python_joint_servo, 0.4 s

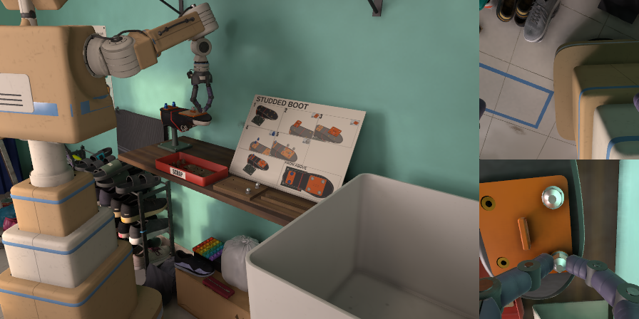R joints 116 34 -120 77 -79 23 164, 461 -348 941, 0 0 -100, 83 -55 0, 8, tips 0 -12 146, 0 12 146. L joints 3 17 -36 120 35 -115 94, 272 218 727, 0 0 -100, 0 -100 0, 126, tips 0 75 146, 0 -74 147. Torso joints 462. Base. Camera -911 -860 1269, 91 24 -35, 25 -97 0
right.servo_j([2.025, 0.591, -2.094, 1.348, -1.377, 0.400, 2.860])
right.gripper.move(0.008)
right.move_thumb(0.000, -0.012, 0.146)
right.move_index(0.000, 0.012, 0.146)
left.servo_j([0.049, 0.289, -0.621, 2.086, 0.617, -2.001, 1.636])
left.gripper.move(0.126)
left.move_thumb(0.000, 0.075, 0.146)
left.move_index(0.000, -0.074, 0.147)
torso.move(0.462)
base.move(0.000, 0.000, 0.000)

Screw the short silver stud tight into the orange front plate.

right.servo_j([2.031, 0.587, -2.106, 1.348, -1.370, 0.409, 2.762])
right.gripper.move(0.012)
right.move_thumb(0.000, -0.015, 0.146)
right.move_index(0.000, 0.016, 0.146)
